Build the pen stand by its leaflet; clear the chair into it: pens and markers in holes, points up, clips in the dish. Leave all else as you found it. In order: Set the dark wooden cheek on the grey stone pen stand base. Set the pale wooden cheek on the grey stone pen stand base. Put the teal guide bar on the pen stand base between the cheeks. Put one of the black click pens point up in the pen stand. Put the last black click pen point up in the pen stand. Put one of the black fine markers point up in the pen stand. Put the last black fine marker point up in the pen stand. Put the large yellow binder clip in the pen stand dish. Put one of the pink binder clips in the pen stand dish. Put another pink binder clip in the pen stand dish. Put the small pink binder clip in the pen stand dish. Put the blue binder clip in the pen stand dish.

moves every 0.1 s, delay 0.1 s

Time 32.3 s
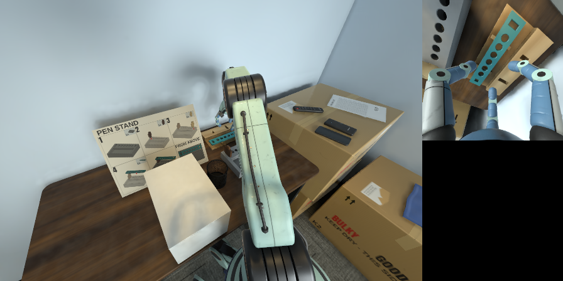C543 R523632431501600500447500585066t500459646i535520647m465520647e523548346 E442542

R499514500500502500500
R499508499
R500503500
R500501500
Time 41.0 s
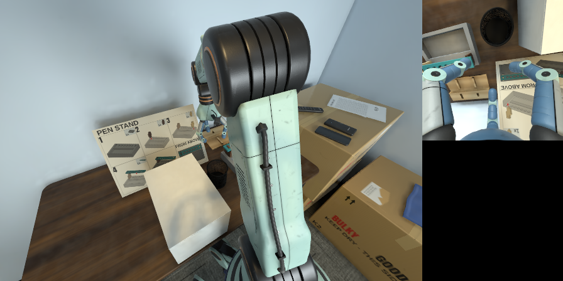C543 R499605376509599493401510510068t500450647i534520641m467519641e515516302 E442542

R455487459498468503500t500512491i491495493m509495494
R455489457498467504500t500512489i493496497m503498498
R456491457499467504500t500513490m504498499
R457493455499467505500
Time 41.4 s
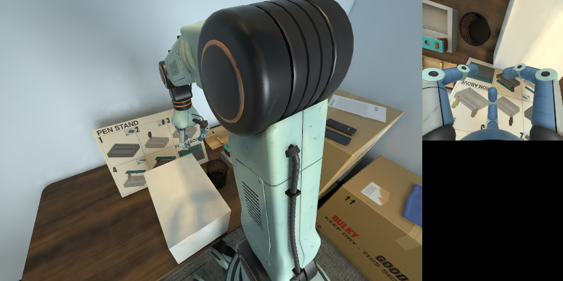C543 R480600358508600496407506463043t500465637i523513633m476514633e515512289 E442542

R458495454499467505500t500507497
R459497453499467506500t500502501
R460499453499468507500t500499502i492495496m507495496
R461502452499468507500t500494501i499500500m500499500
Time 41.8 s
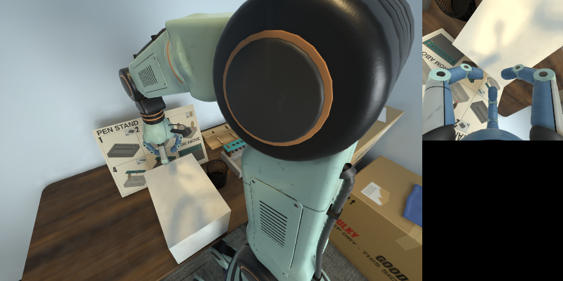C543 R463598338503600499436501423035t500473633i521512632m479513632e520510281 E442542

R462505450498467507500t500503499i501501501
R464509452498468507500m497502502
R464514451498468507500t500505499
R466520452499469507500
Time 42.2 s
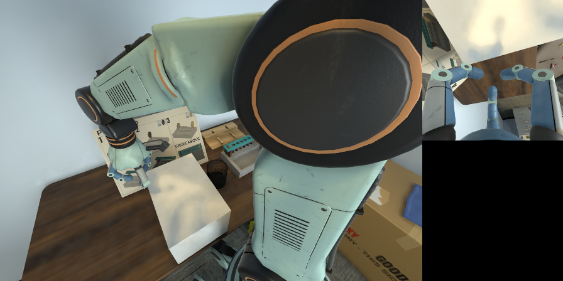C543 R445601313494600497486496401033t500475633i521512633m479512632e522510280 E442542

R468526453499469507500
R472532455499470506500
R475537456499471505500
R479540459500473505500
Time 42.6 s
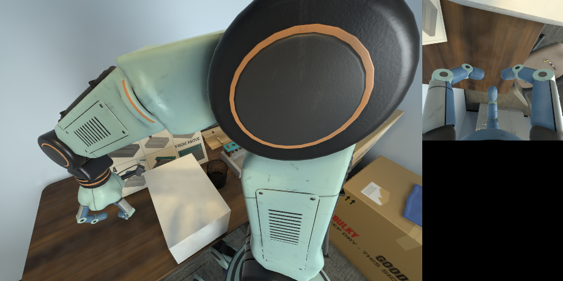C543 R434612296489599493525496403033t500475633i521512633m479512632e518511281 E442542

R484541464500476505500
R489538470500480504500
R493534475500483503500
R496526482500487502500
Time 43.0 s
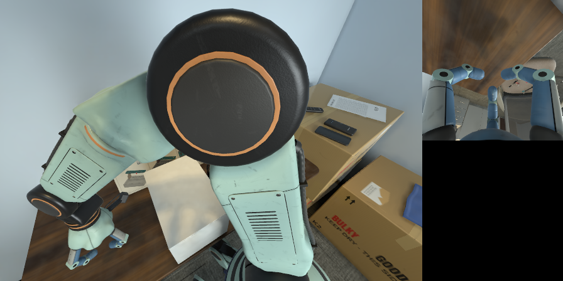C543 R428629281487599490557499418033t500475633i521512633m479512632e506514283 E442542

R498517488500492502500
R500509494500496501500
hold
hold
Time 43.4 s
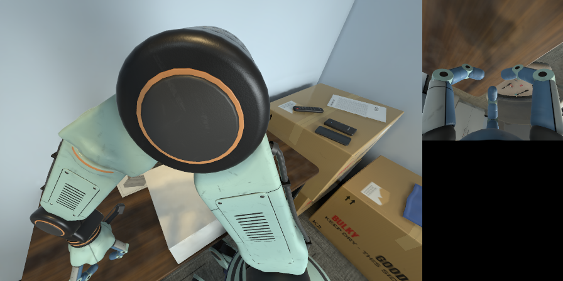C543 R427635276487598489565500424033t500475633i521512633m479512632e501516282 E442542

hold
B499502503
B496507513
B492514527
B488520540
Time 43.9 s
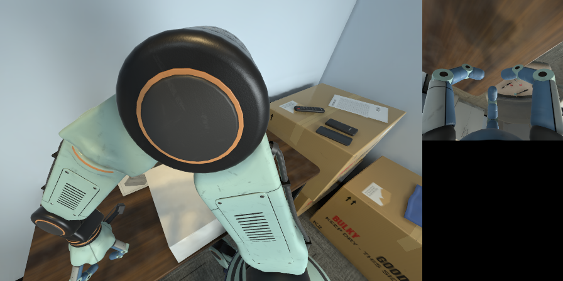C543 R427635276487598488565500424033t500475633i521512633m479512632e501516282 E442542

B485526551
B483530559
B481532563
B481532563
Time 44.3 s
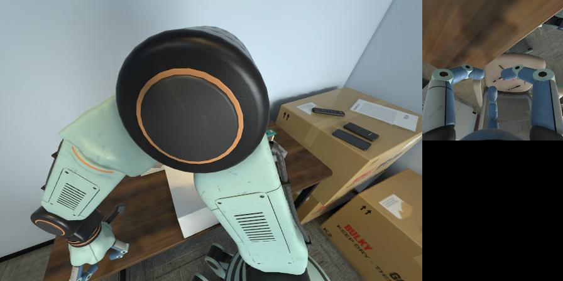C543 R427635276487598489565500424033t500475633i521512633m479512632e501516282 E442542

B481531562
B483527556
B486523547
B490518536
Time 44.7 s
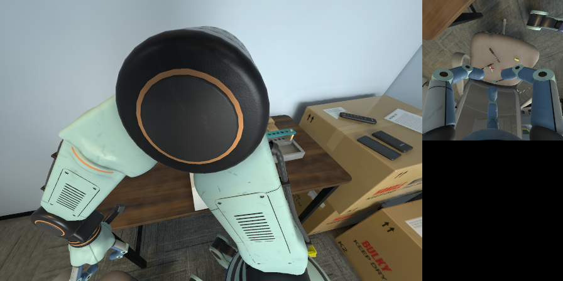C543 R427635277487598489565500424033t500475633i521512633m479512632e501516281 E442542

B494511522
hold
hold
hold
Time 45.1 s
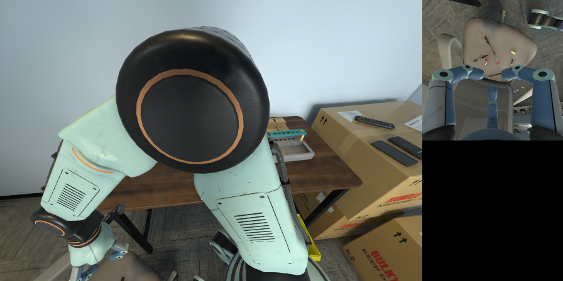C543 R427635277487598489565500424033t500475633i521512633m479512632e501516283 E442542

hold
hold
R501510495502499500500
R502521490504498500500
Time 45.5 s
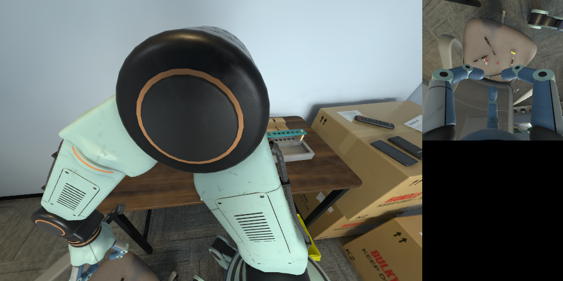C543 R427635276486598489565500424033t500475633i521512633m479512632e501516282 E442542

R502525486506497501500
R502525485508496501500
R502526483509494502500
R501527480508493503500
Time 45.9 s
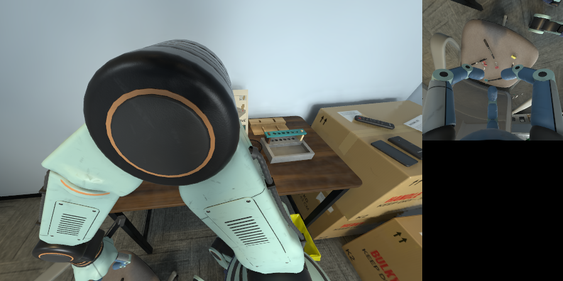C543 R428645271486599497568507427033t500475633i521512633m479512632e495518280 E442542

R501529477506493503500
R503531476504493503500
R505533475502493503500
R506534474501493502500
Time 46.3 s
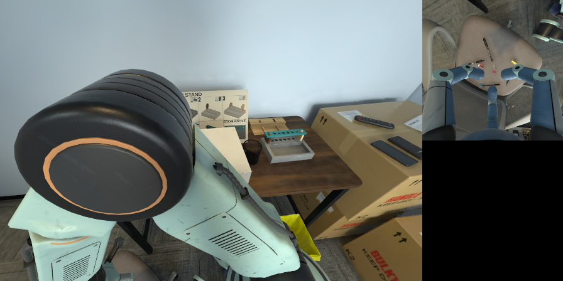C543 R429658262482598505575517436033t500475633i521512633m479512632e485523275 E442542

R507535475499493500500
R507534476498493499500
R506534475498493499500
R505533476497494500500
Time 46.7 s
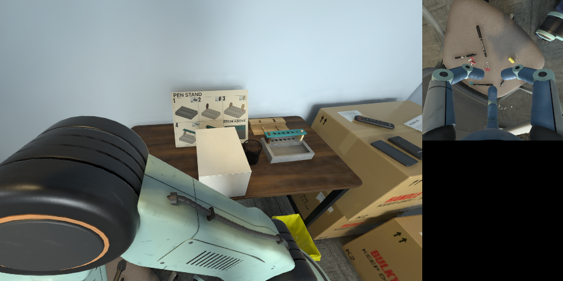C543 R432673251481598503581517445033t500475633i521512633m479512632e474532268 E442542

R505532476497494499500
R505530476497494499500
R505529475497494499500
R505526476497494499500
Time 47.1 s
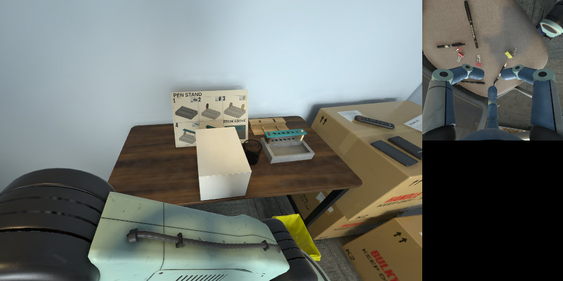C543 R434687241482598498587514452033t500475633i521512633m479512632e464543260 E442542

R505525476497494500500
R504523477497494500500
R504523478497494500500
R503523481497495500500
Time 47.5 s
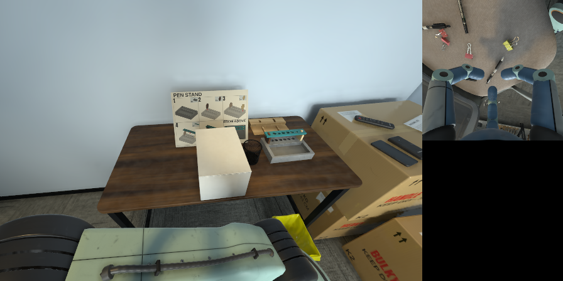C543 R437698230484598492591512459033t500475633i521512633m479512632e458552253 E442542

R503524484498497500500
R503525487498497501500
R502524491
R501521495499499500500
